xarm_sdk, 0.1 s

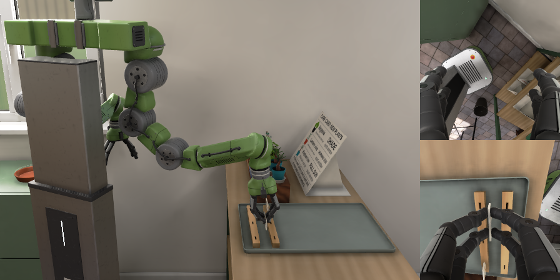R 125 -615 101, 5 -11 -99, -42 90 -13, 0, tips 19 -7 146, 18 6 146, -18 7 146, -18 -6 146. L 339 150 117, 0 0 -100, 87 -49 0, 126, tips 18 74 147, 18 -74 147, -18 -74 147, -18 74 147. Base. Camera -1125 -1023 797, 85 42 -31, 44 -90 -1
right.set_servo_cartesian([125.2, -615.2, 100.8, -172.8, -0.1, -154.8])
right.set_gripper_position(0)
right.move_thumb(18.5, -7.0, 145.5)
right.move_index(18.4, 6.3, 145.8)
right.move_middle(-18.4, 6.9, 146.1)
right.move_ring(-18.4, -6.3, 146.2)
left.set_servo_cartesian([339.3, 149.8, 117.4, 179.9, 0.1, 60.7])
left.set_gripper_position(850)
left.move_thumb(18.4, 74.0, 146.6)
left.move_index(18.4, -74.0, 146.5)
left.move_middle(-18.4, -74.1, 146.5)
left.move_ring(-18.4, 74.1, 146.5)
base.move(0.0, 0.0, 0.0)

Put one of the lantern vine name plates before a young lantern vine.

right.set_servo_cartesian([133.8, -634.9, 107.0, -172.8, -0.1, -154.8])
right.set_gripper_position(1)
right.move_thumb(18.6, 6.9, 138.1)
right.move_index(18.4, -14.6, 134.9)
right.move_middle(-18.4, -15.6, 133.5)
right.move_ring(-18.4, 15.6, 134.3)
left.set_servo_cartesian([339.5, 149.0, 117.4, 179.9, 0.0, 60.7])
base.move(-0.1, 0.1, 0.0)
